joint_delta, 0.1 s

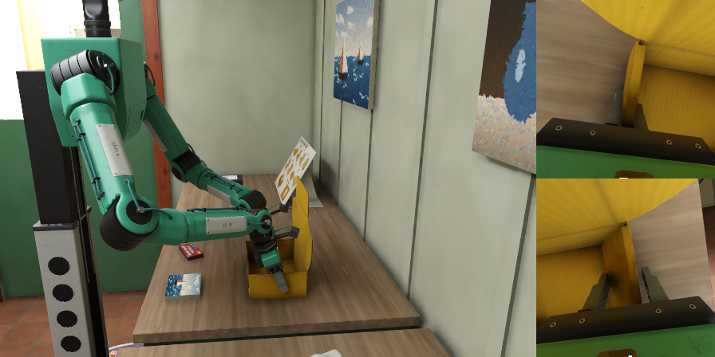R joints 23 38 -52 89 27 -60 45, 572 -263 43, 37 2 -93, 0 -100 -2, 50. L joints 27 1 -57 68 4 -70 55, 576 -42 21, 37 0 -93, -1 -100 0, 9. Torso joints 869. Base. Camera 433 -1350 668, 9 96 -27, 100 -9 -1

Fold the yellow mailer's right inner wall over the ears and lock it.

R501504489480497519501499 L499500497494496510501491 B500500500
